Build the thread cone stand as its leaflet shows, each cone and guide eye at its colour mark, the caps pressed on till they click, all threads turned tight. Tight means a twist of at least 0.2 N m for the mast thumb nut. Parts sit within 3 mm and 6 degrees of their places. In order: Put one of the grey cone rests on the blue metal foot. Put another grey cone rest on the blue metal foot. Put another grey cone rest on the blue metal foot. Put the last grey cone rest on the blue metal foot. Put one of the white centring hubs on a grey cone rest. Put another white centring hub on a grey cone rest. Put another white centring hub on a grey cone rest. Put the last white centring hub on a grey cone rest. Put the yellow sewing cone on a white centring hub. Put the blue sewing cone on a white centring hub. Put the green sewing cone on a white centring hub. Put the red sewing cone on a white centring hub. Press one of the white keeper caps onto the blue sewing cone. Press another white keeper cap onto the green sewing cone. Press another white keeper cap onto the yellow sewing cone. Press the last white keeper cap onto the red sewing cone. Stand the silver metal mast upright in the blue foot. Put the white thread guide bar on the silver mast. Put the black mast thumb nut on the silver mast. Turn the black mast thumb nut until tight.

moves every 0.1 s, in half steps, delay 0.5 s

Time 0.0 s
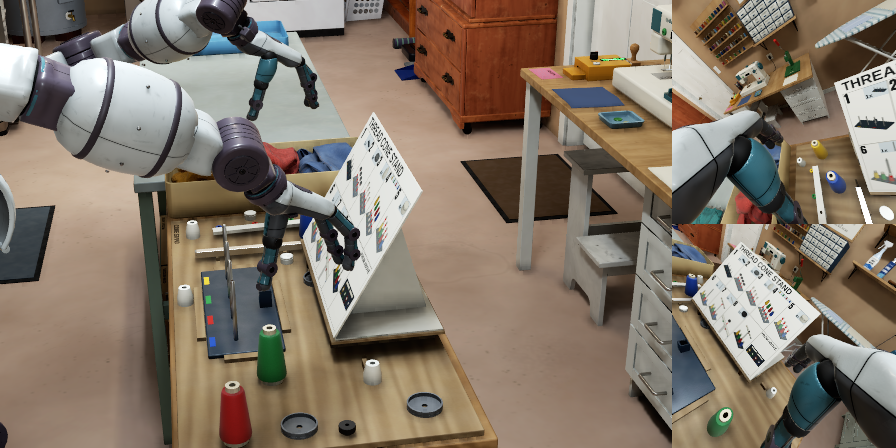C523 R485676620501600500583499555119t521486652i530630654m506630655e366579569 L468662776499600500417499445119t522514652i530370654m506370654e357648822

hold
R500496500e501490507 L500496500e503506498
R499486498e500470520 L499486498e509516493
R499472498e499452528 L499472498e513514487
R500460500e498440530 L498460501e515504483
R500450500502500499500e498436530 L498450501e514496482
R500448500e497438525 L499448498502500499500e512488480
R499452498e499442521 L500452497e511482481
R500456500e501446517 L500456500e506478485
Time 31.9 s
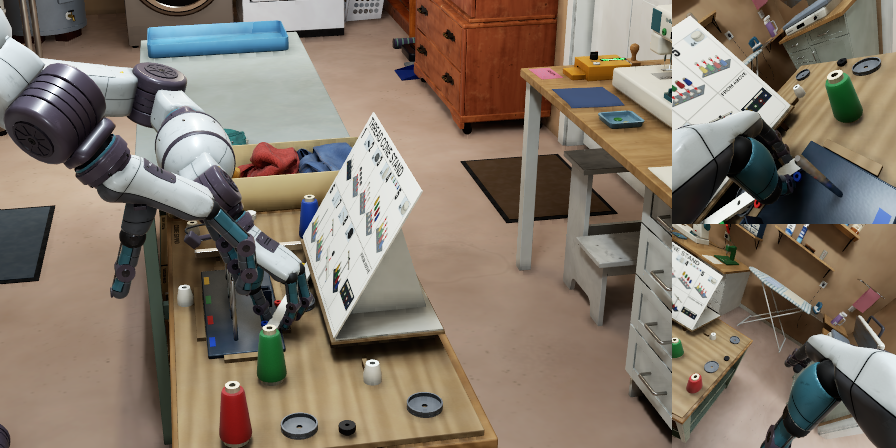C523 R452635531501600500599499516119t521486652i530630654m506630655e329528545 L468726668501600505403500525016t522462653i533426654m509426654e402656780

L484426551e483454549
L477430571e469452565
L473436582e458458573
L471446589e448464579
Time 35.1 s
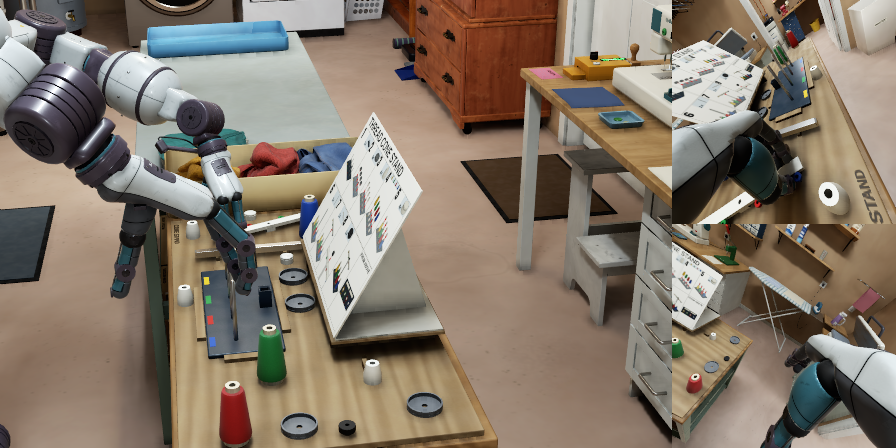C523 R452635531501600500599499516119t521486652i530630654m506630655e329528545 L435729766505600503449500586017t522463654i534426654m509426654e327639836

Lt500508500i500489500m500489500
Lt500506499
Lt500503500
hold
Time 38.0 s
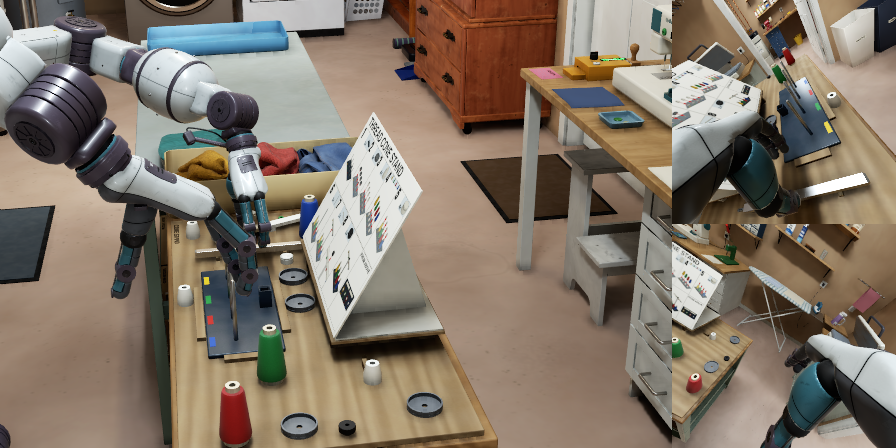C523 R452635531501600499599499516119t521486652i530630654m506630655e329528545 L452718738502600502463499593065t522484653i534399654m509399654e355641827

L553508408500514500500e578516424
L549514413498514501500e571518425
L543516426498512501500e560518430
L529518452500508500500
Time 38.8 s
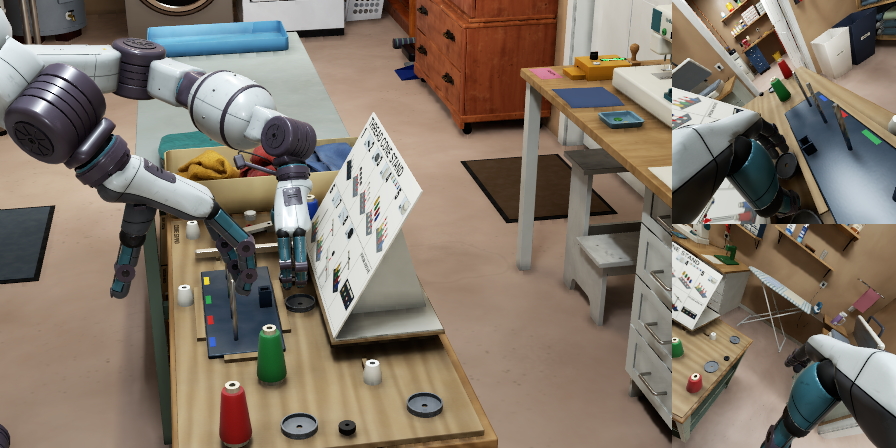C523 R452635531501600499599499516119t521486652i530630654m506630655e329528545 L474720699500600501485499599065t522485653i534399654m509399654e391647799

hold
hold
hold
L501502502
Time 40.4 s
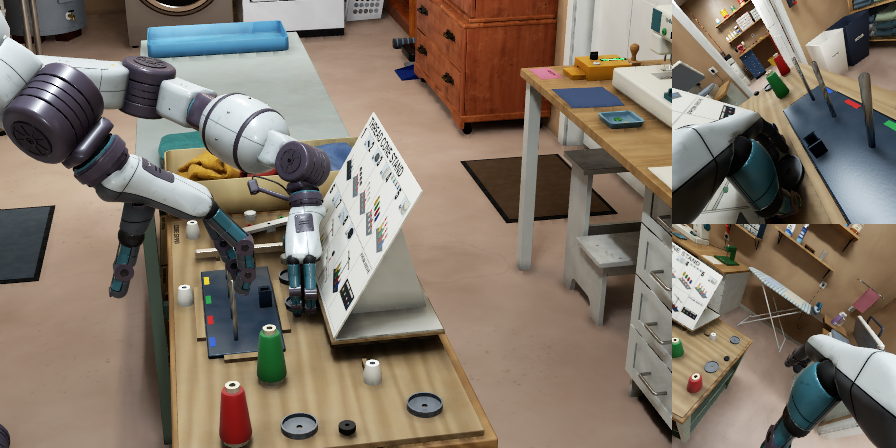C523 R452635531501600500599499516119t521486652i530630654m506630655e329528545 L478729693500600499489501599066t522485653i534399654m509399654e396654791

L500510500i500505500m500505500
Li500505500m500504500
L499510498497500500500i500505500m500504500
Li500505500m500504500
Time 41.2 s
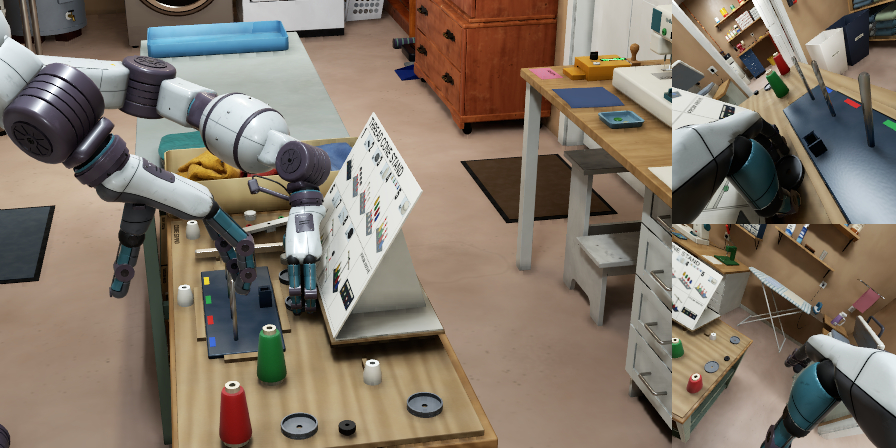C523 R452635531501600500599499516119t521486652i530630654m506630655e329528545 L478729694500600500489500599058t522484653i534405654m509406654e396654791

Lt500498500m500504500
L500510500t500496500i499502500m499500500
Lt500491499i499505499m500502499
Lt500485499i499507499m500504499
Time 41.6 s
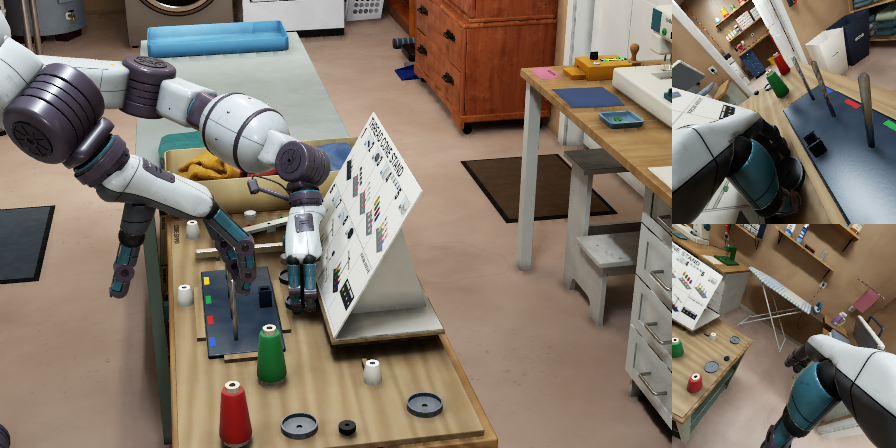C523 R452635531501600500599499516119t521486652i530630654m506630655e329528545 L478729693500600499489501599054t522484653i534409655m509411654e395654791

Lt501484499
Lt500484499i499507499m500505499
Lm500506499
Lt500484498m500506498
Li500507499
hold
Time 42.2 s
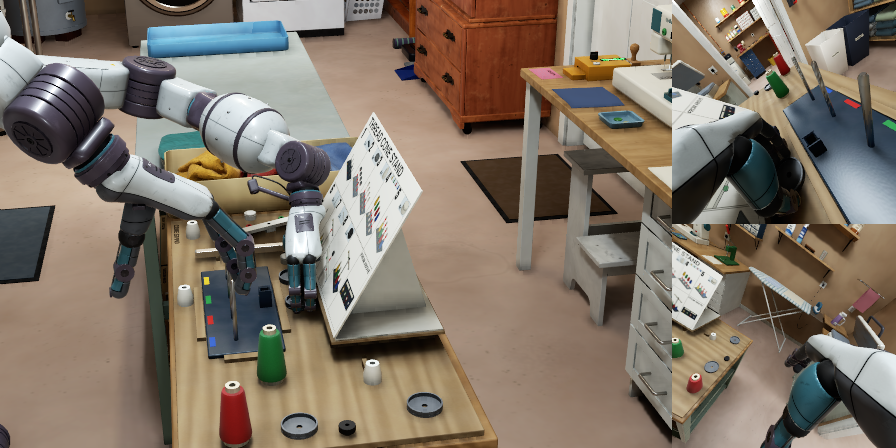C523 R452635531501600500599499516119t521486652i530630654m506630655e329528545 L478729694500600499489501599051t522483653i534411655m509413654e395654791

hold
Lt500492499i499503499m500502499
Lt499500500i499500500m500500501
Lt500501500i499499500m500499500
Li500499500
L500508500t500501500i500498500m500499499
Lt500501500i500498500m500499500
Lt500505500i500494500m500494500
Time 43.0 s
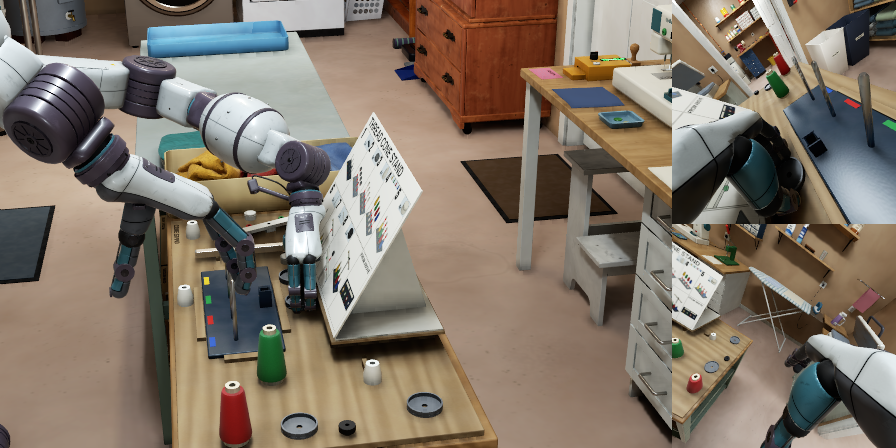C523 R452635531501600500599499516119t521486652i530630654m506630655e329528545 L478729694500600500489501599051t522483653i534411655m509413654e395654791

Lt500508500i500487500m500486500
Lt500510500i500484499m500486500
Lt499510500i500491500m500491500
Lt499510500i500499500
Lt499510500
hold
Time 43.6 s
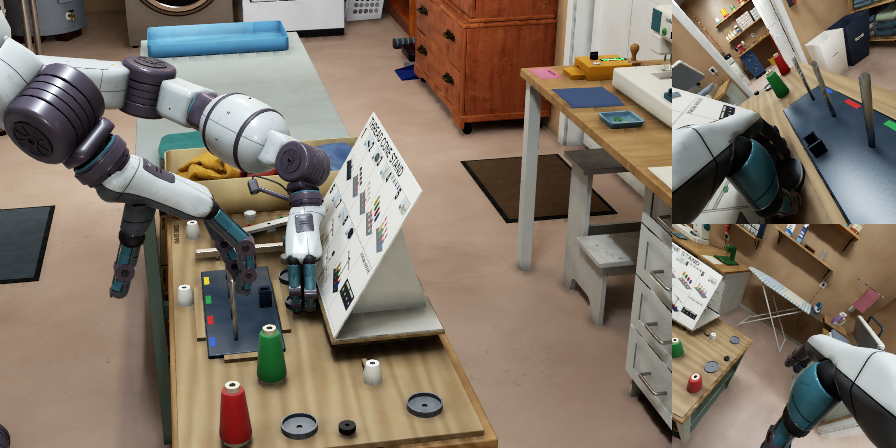C523 R452635531501600500599499516119t521486652i530630654m506630655e329528545 L478729693500600499489501599055t522485653i534408655m509411654e395654791

hold
hold
hold
hold
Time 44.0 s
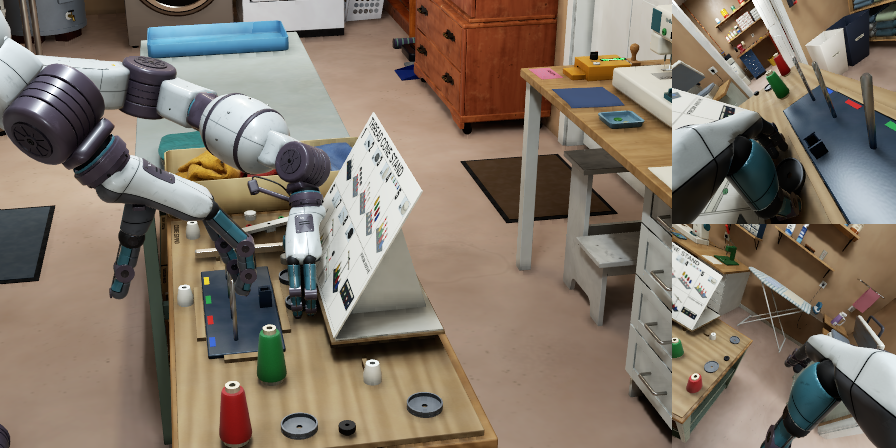C523 R452635531501600500599499516119t521486652i530630654m506630655e329528545 L478729693500600499489501599072t522489653i534395654m509397654e396654791

Lt500504500
Lt500498500i500504500m500503500
Lt500495500i500505500m500505500
Li500505500
Lt500495500i500505500m500505500
Lt500494500i500505500m500505500
L500510500i500505500
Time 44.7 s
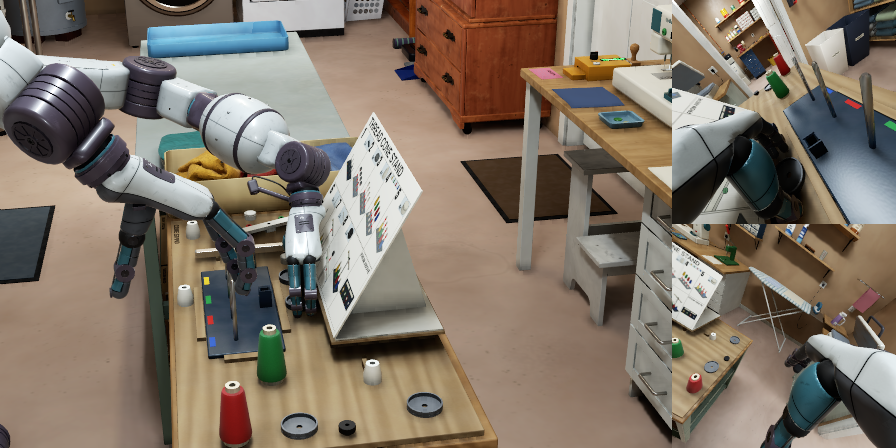C523 R452635531501600500599499516119t521486652i530630654m506630655e329528545 L478729693500600499489501599075t521493653i534397655m509397654e396654791

Lt500494500i500505500m500504500
Lt500494500i500505500m500504500
Lt500493500i500505500m500504500
Li500505500m500504500
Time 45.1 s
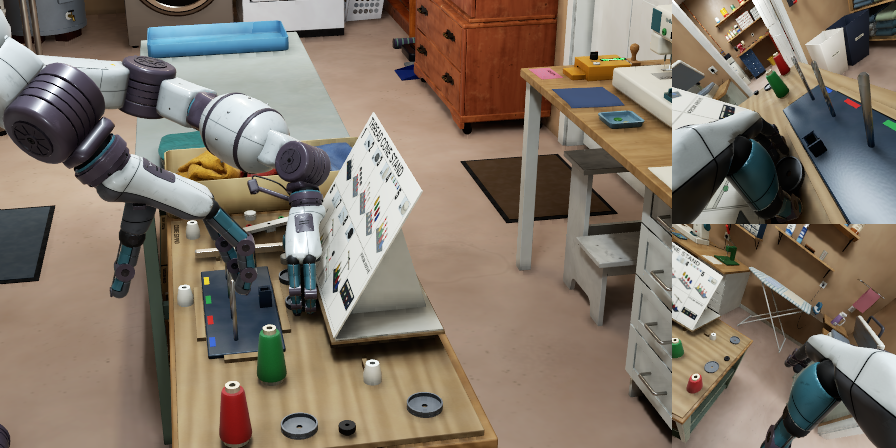C523 R452635531501600500599499516119t521486652i530630654m506630655e329528545 L478729694500600500489500599067t521491653i534403655m509403654e395654791

Lt500493500i500505500m500504500
Lt500492500i500505500m500504500
Li500506500m500504500
Lt500492500i500506500m500504500
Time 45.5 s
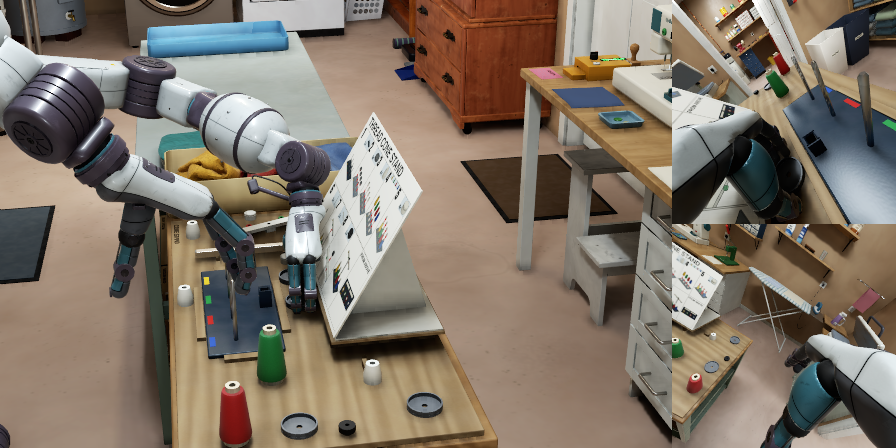C523 R452635531501600500599499516119t521486652i530630654m506630655e329528545 L478729694500600500489500599061t521490653i534410655m509409654e395654791

Lt500492500i500507499m500504500
Lt500497500i500502499m500504500
Lt500494500i500504499m500501500
Lt501489500i499505499m500501499
Lt501484499i499508498m500504498
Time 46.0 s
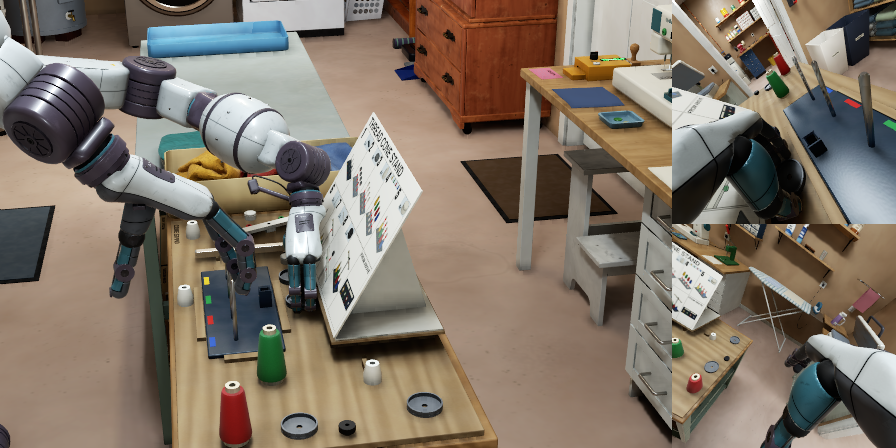C523 R452635531501600500599499516119t521486652i530630654m506630655e329528545 L478729693500600499489501599055t521489653i534413655m509414654e395654791

Lt501482499m500505498
Li499509499
Li499508499m500505499
L499510498
L499510498
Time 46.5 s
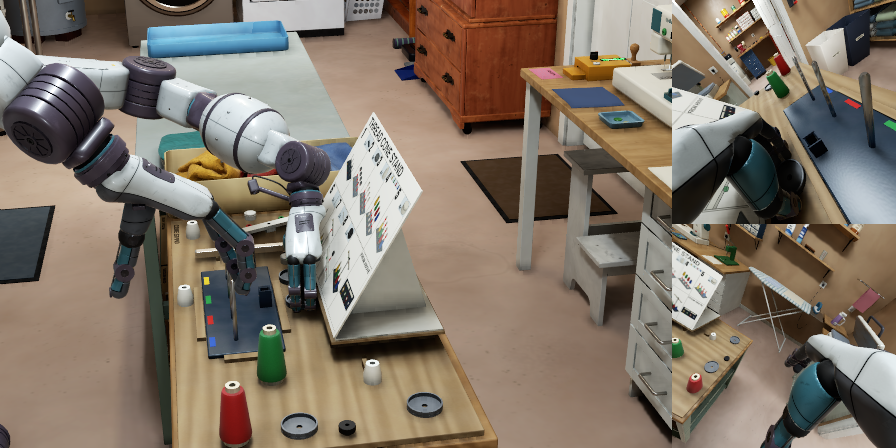C523 R452635531501600500599499516119t521486652i530630654m506630655e329528545 L478729693500600499489501599052t521488653i534415655m509417654e395654791

hold
hold
L500496500
L499490498
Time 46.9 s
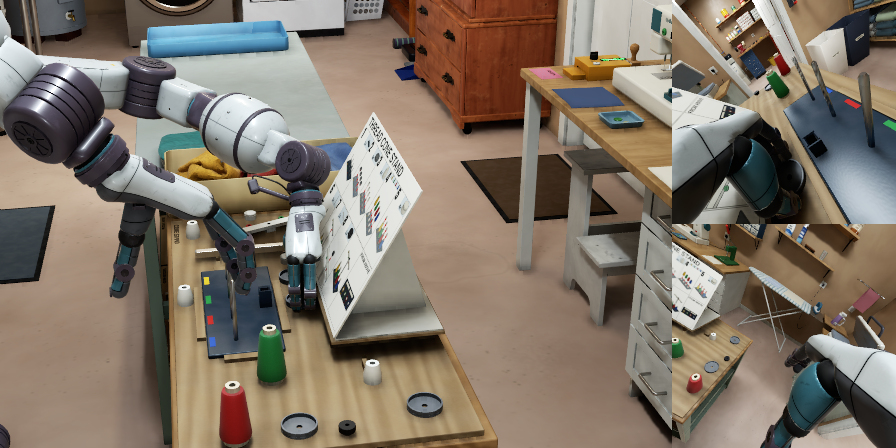C523 R452635531501600500599499516119t521486652i530630654m506630655e329528545 L478729694500600499489501599050t521487653i534416655m509417654e395654791

L492484496
L485482497
L486476498
L490470497500498500500
L485462487500492500500t502484498i499506498m499510497
L476454478498486501500t500491499i500502500m499510497e494466518
L470446475498476501500t499494499
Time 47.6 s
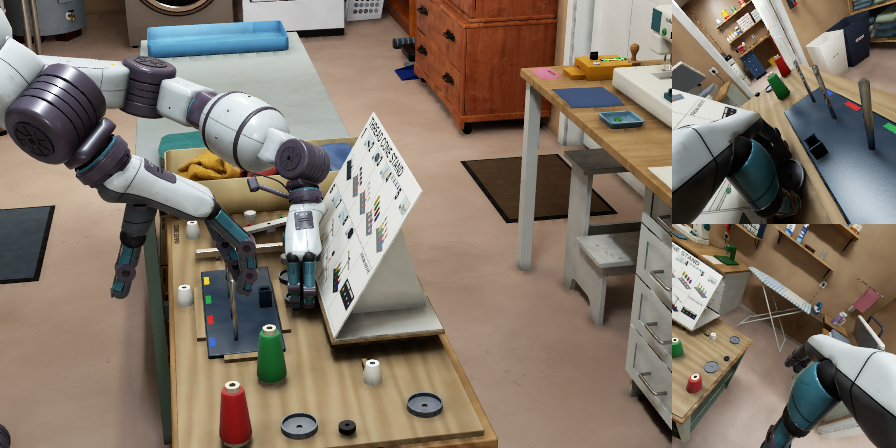C523 R452635531501600500599499516119t521486652i530630654m506630655e329528545 L478728693500600499489501599050t521486653i534416655m509417654e395654792

L470442478498466501500t499493499m500511496
L471444482498462501500t499491499i500501500m500512496
L473448488498462501500t500489499i500502499
L472454497498462501500t500487499
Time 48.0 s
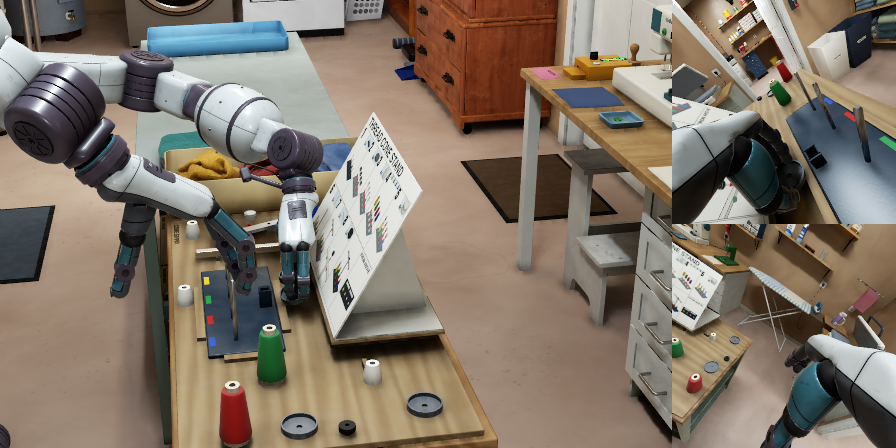C523 R452635531501600500599499516119t521486652i530630654m506630655e329528545 L475721692501600499486501599040t522480653i533424653m509414656e394651795

L470460501498462501500e481458525
L469462506500462500500m499512496
L467466510501462502500t499489498
L467470513501462502500
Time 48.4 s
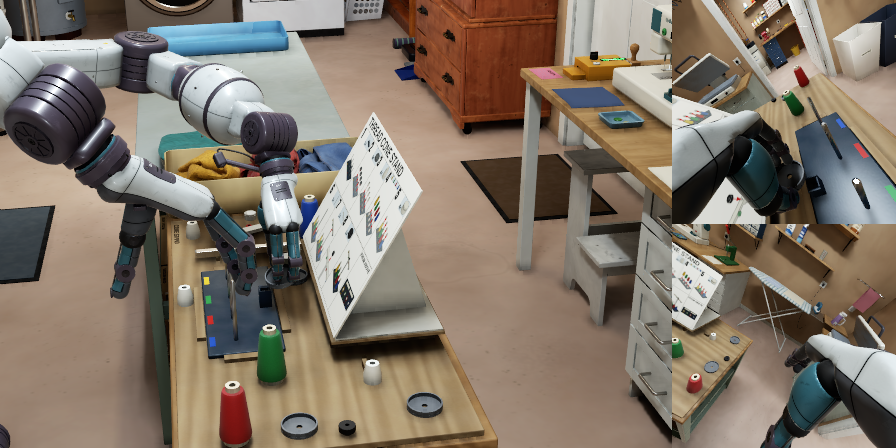C523 R452635531501600500599499516119t521486652i530630654m506630655e329528545 L469710687500600498465502594040t521480653i533425654m509414656e391641800

L469474512500462500500
L473480511498460501500
L475484510498460501500
L477488510501462502500e498494501
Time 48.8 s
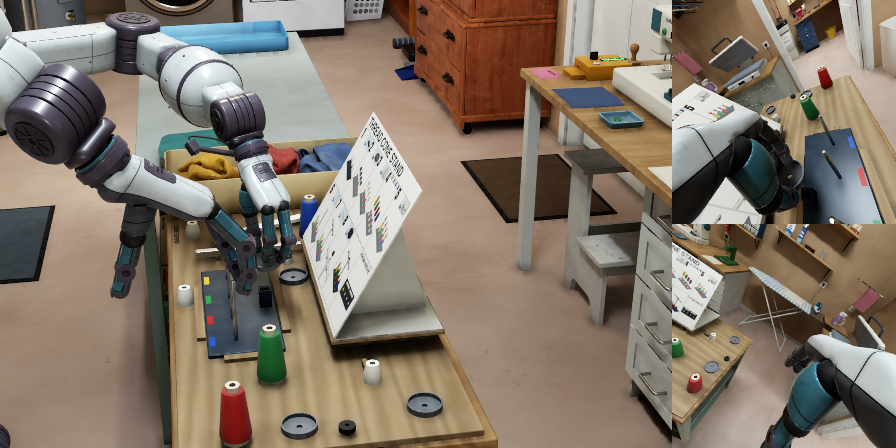C523 R452635531501600500599499516119t521486652i530630654m506630655e329528545 L463701687500600498440502580038t522479653i533427653m509414656e387633805

L479488509501462502500e503492498
L482490506501462502500e508496494
L483496508501462502500e511502489
L486498508501462502500e515500486
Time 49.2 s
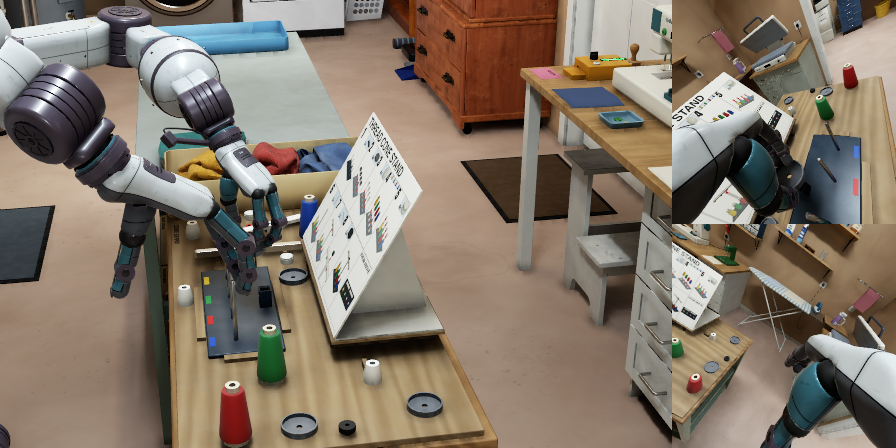C523 R452635531501600500599499516119t521486652i530630654m506630655e329528545 L456695690500600498420501559038t521479653i533427653m509414656e383631809

L487500510501460502500
L487502510501460502500t499489499m500513495
L489504509501462502500
L490506510503462500500
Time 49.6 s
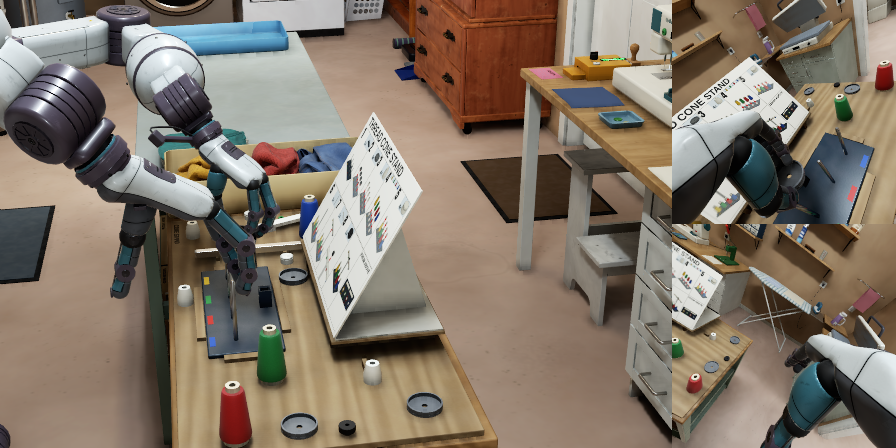C523 R452635531501600500599499516119t521486652i530630654m506630655e329529545 L452692692500600498406501534038t521479653i533427653m509414656e383631810

L491506512503462500500e523502477
L489508511501462502500e523502474
L490510513502464503500e521504478
L492514509502474503500
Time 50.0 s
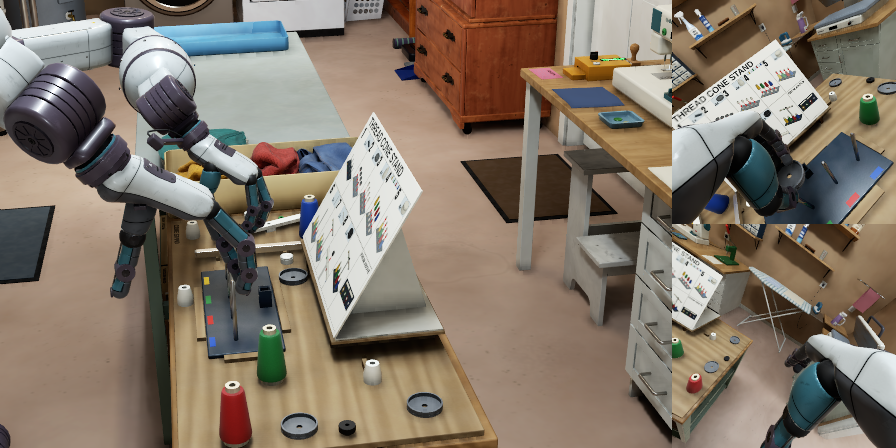C523 R452635531501600500599499516119t521486652i530630654m506630655e329528545 L449692694500600498400500506038t521479653i533427653m509414656e385632807

L497514505501484502500
L497510502501492502500t499491499
Lt499495500i500498501m500510496
L500500500503500500500t499496500i500497501
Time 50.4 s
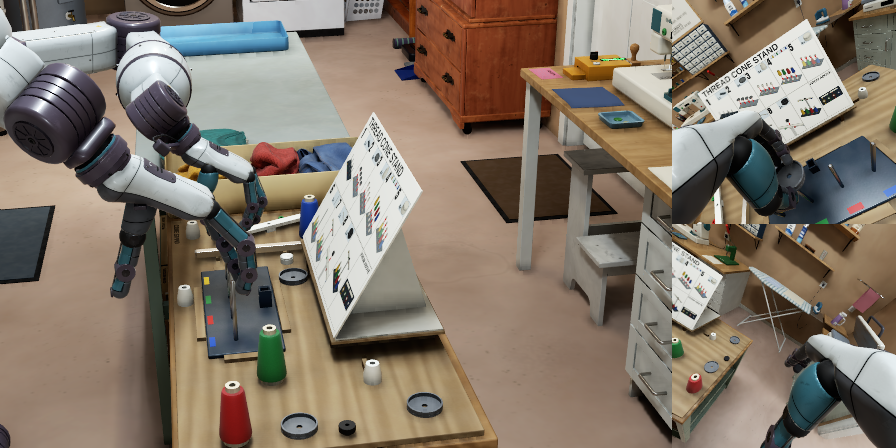C523 R452635531501600500599499516119t521486652i530630654m506630655e329528545 L447693697501600498403501478039t520479653i533427653m509414656e389633804

Lm500509497
Lt500494499
hold
hold
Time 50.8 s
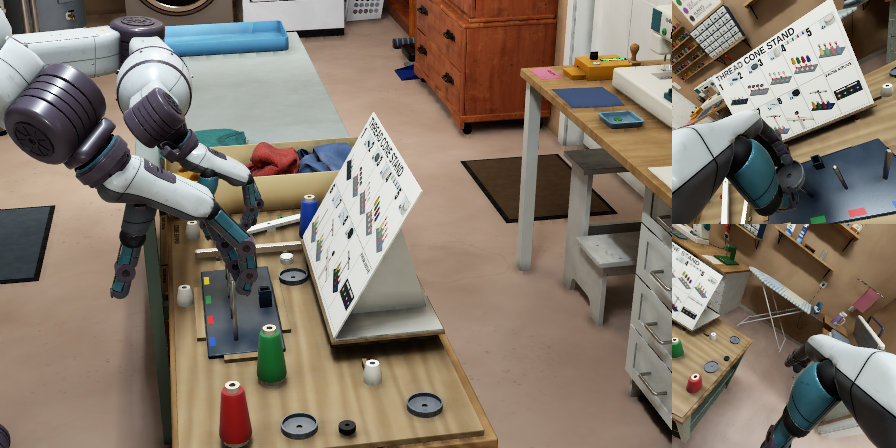C523 R452635531501600500599499516119t521486652i530630654m506630655e329528545 L446695698500600498407500464039t520479653i533427653m509414656e391635801

hold
hold
hold
hold
